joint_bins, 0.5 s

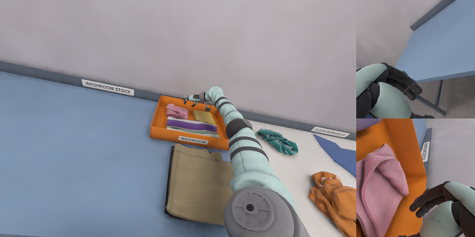R joints 58 80 -22 34 132 -64 -73, 623 -682 883, 42 -33 -85, 80 58 17, 40, tips 13 13 104, 18 65 105, 3 66 105. L joints 92 121 -62 122 107 -59 49, 500 401 1014, 18 0 -98, -98 1 -18, 36, tips 13 -15 105, 17 -63 105, 3 -63 105. Torso joints 126. Base. Head -46 23. Camera 214 -67 1246, 50 -66 -56, -68 -70 21

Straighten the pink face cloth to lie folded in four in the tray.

154 133 96 158 85 128 182 126 128 128 128 128 128 128 128 128 128 128 128 128 128 128 128 128 114 128 128 128 128 128 128 128 128 128 128 128 128 128 128 128
